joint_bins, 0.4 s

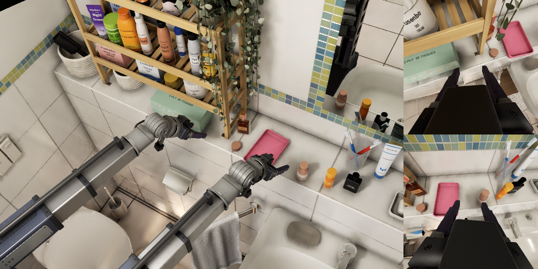R joints 13 98 117 1 -44 -1, 818 -340 145, 70 -15 -70, -21 -98 0, 53. L joints -15 104 142 -1 -53 1, 815 -33 122, 59 -15 -79, -25 -97 0, 55. Torso joints 959. Camera 153 -597 1393, 43 35 -83, 52 -85 -9

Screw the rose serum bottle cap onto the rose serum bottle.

137 124 124 125 167 132 168 112 125 124 129 173 128 166 128
